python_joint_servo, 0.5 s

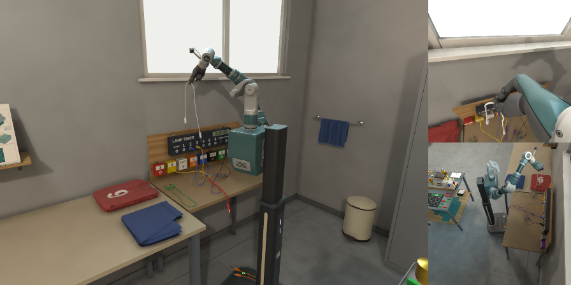R joints 145 25 -96 64 -89 98 -87, 576 -115 1498, 38 35 -86, 66 -75 -1, 0, tips 15 40 125, 22 47 124, 8 48 125, -10 43 56, -22 42 51. Torso joints 707. Base. Camera -601 1145 1556, 59 -76 -26, -79 -61 0
arm.servo_j([2.529, 0.445, -1.683, 1.125, -1.560, 1.702, -1.520])
arm.gripper.move(0.000)
arm.move_thumb(0.015, 0.040, 0.125)
arm.move_index(0.022, 0.047, 0.124)
arm.move_middle(0.008, 0.048, 0.125)
arm.move_ring(-0.010, 0.043, 0.056)
arm.move_little(-0.022, 0.042, 0.051)
torso.move(0.707)
base.move(0.000, 0.000, 0.000)

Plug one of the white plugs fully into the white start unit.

arm.move_thumb(0.017, 0.062, 0.116)
arm.move_index(0.021, 0.038, 0.121)
arm.move_middle(0.006, 0.039, 0.120)
arm.move_ring(-0.011, 0.042, 0.056)
arm.move_little(-0.021, 0.041, 0.052)
